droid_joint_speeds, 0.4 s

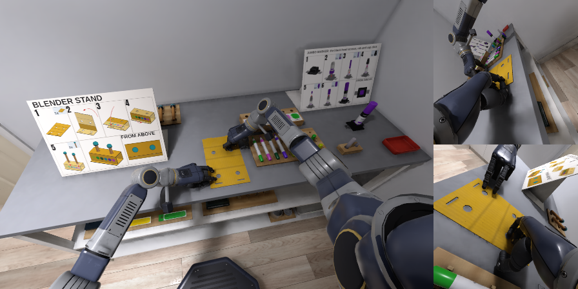R joints 27 57 -56 37 82 -81 -93, 576 -190 0, 0 0 -100, 0 100 0, 24, tips 16 20 107, 16 74 107, 6 43 74, -10 40 66, -21 39 60. L joints 45 23 -75 87 63 -57 -61, 436 -11 -5, 13 -24 -96, -19 95 -26, 0, tips 27 -76 98, 21 -109 123, 5 -40 64, -13 -113 120, -21 -38 54. Torso joints 632. Base. Head -11 51. Camera 106 -13 648, 62 -12 -78, -18 -98 0

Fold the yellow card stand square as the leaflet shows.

[-0.02, 0.01, 0.01, -0.04, 0.00, 0.01, -0.02, 0.75, 0.000, 0.000, 0.000, 0.000, 0.000, 0.000, 0.000, 0.000, 0.000, 0.000, 0.000, 0.000, 0.000, 0.000, 0.000, 0.00, 0.00, 0.00, -0.02, 0.00, 0.00, -0.01, 1.00, 0.000, 0.000, 0.000, 0.000, 0.009, 0.003, 0.000, 0.000, 0.000, 0.000, 0.000, 0.000, 0.000, 0.000, 0.000, -0.001, 0.000, 0.000, 0.000, 0.00, 0.00]
